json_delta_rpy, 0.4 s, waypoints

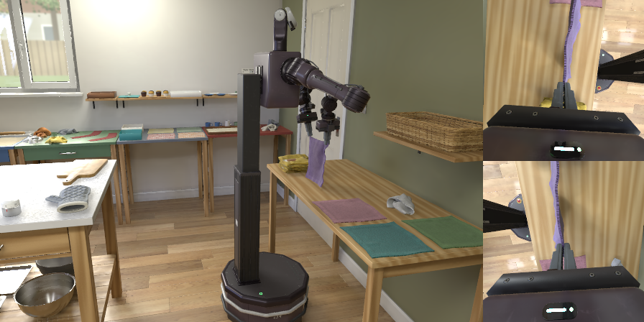R 283 -124 272, 10 18 -98, 100 -4 9, 2. L 288 102 271, 9 -34 -94, -100 -1 -10, 1. Base. Camera -556 -1789 676, 22 94 -27, 97 -23 0

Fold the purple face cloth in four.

{"right": {"position": {"x": -0.2, "y": -0.1, "z": -0.1}, "rotation": {"roll": 0.0, "pitch": 0.1, "yaw": 0.0}, "grip": 0.00}, "left": {"position": {"x": -0.2, "y": -0.1, "z": 0.0}, "rotation": {"roll": 0.0, "pitch": 0.1, "yaw": 0.0}, "grip": 0.00}, "base": {"forward": 0.0, "left": 0.1, "turn_left": 0.0}}
